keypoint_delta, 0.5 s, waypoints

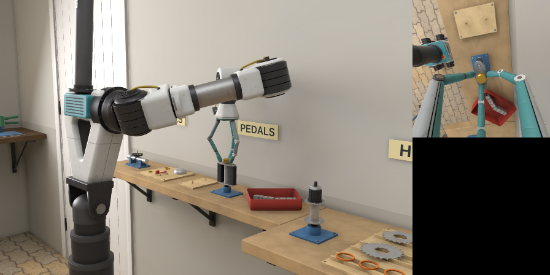R 75 338 1600, 0 100 0, 100 0 3, 31, tips 0 -23 199, 19 11 199, -19 11 199. Camera 469, 0 16 99, 100 0 0

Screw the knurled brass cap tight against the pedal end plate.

R500500500538499457463499544t500501500i499500500m500500500
